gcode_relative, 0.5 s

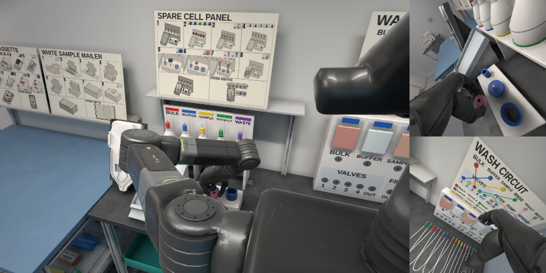R 450 -228 1344, 0 0 -100, 100 0 0, 96, tips 15 -12 123, 21 106 124, 4 106 125, -13 107 122, -28 104 102. L 430 324 917, 0 0 -100, -3 -100 0, 22, tips 15 -26 124, 23 -63 125, 6 -63 126, -9 -41 57, -21 -40 52. Base. Camera -209 125 1567, 80 28 -53, 32 -95 -2

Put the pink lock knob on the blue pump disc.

T2 G91 G1 X39.1 Y17.1 Z0.3 A-0.4 B0.2 C7.7 S6.7
T2 M100 (thumb) -0.2 -3.5 -0.8
T2 M100 (index) 1.0 0.7 -0.5
T2 M100 (middle) -0.3 1.2 0.0
T2 M100 (ring) -1.1 -2.0 -0.9
T2 M100 (little) -0.4 -1.0 -1.1
